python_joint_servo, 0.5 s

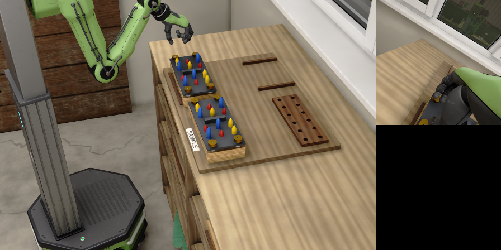R joints 5 2 137 -105 13, 439 -159 154, 2 10 -99, 98 -18 0, 35, tips 14 22 125, 24 72 125, 6 72 126, -10 41 65. Torso joints 834. Base. Camera -298 -1726 1060, 35 72 -60, 89 -46 -4
arm.servo_j([0.094, 0.033, 2.384, -1.824, 0.225])
arm.gripper.move(0.035)
arm.move_thumb(0.014, 0.022, 0.125)
arm.move_index(0.024, 0.072, 0.125)
arm.move_middle(0.006, 0.072, 0.126)
arm.move_ring(-0.010, 0.041, 0.065)
torso.move(0.834)
base.move(0.000, 0.000, 0.000)

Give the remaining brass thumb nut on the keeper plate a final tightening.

arm.servo_j([0.244, 0.012, 2.372, -1.969, 0.023])
arm.move_thumb(0.015, 0.022, 0.125)
arm.move_ring(-0.010, 0.041, 0.066)
